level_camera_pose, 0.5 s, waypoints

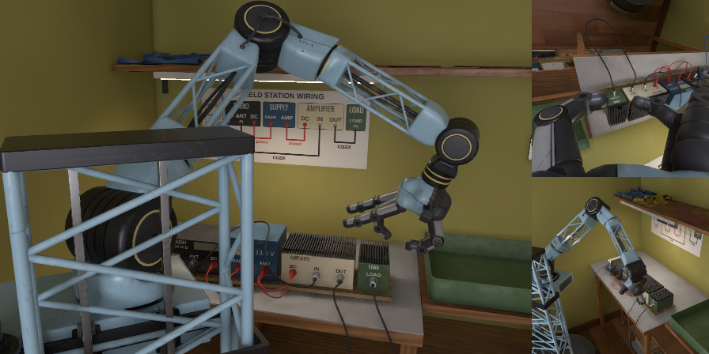R 307 406 1044, -30 91 30, -90 -37 21, 36, tips 0 -31 158, 30 122 159, 0 28 160, -30 125 157. Base. Camera 636, 0 24 97, 100 -1 0
R577601511470591530410463521036t500500500i500500500m500500500r500500500 B500500500

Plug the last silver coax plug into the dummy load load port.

R575590500479595523406474522037i500503497
